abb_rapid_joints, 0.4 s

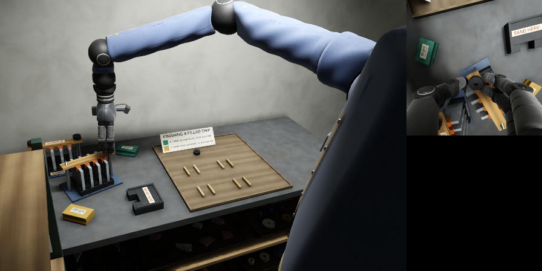R joints 100 25 -118 72 -69 15 9, 942 -224 1000, 1 1 -100, -61 79 0, 35, tips 0 -30 177, 15 28 178, -15 28 178. Torso joints 817. Camera 97 611 1654, 41 -78 -46, -87 -49 5
MoveAbsJ [99.6,25.5,-118.0,71.9,-69.1,15.1,9.3], vmax, fine, tool0;
g_MoveTo 35.3;
Set_thumb [0.0,-29.6,176.6];
Set_index [15.2,28.2,177.9];
Set_middle [-15.2,28.2,178.1];
Set_torso [817.5];

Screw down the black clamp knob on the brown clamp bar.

MoveAbsJ [103.7,23.0,-127.0,72.8,-62.5,20.8,-34.3], vmax, fine, tool0;
g_MoveTo 35.2;
Set_thumb [0.0,-29.7,176.5];
Set_index [15.2,28.5,177.9];
Set_middle [-15.2,28.6,177.5];
Set_torso [816.4];
